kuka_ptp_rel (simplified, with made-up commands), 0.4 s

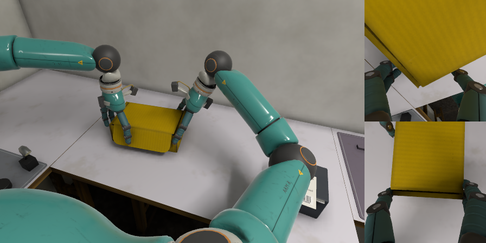R joints 95 52 -35 90 -87 97 -130, 565 -99 65, -3 42 -91, 100 8 0, 126, tips 0 -72 146, 12 78 145, -12 78 144. L joints 132 56 -91 98 -72 83 -60, 515 89 47, -4 0 -100, -61 -79 3, 101, tips 0 60 146, 12 -58 147, -12 -58 146. Torso joints 321. Base. Camera -5 -216 537, 77 15 -62, 20 -98 2

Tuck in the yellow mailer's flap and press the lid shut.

R: PTP_REL {A1 -0.07, A2 0.09, A3 0.05, A4 0.25, A5 0.03, A6 -0.02, A7 0.14}
R: GRIP(117.5)
R: SET_index({index_x 0.0, index_y -1.3, index_z 0.0})
R: SET_middle({middle_x 0.0, middle_y 1.5, middle_z -0.1})
L: PTP_REL {A1 1.18, A2 -0.20, A3 0.73, A4 -1.42, A5 1.44, A6 2.41, A7 -0.81}
L: GRIP(80.9)
SET_base({forward 0.3, left -0.2, turn_left -0.02})
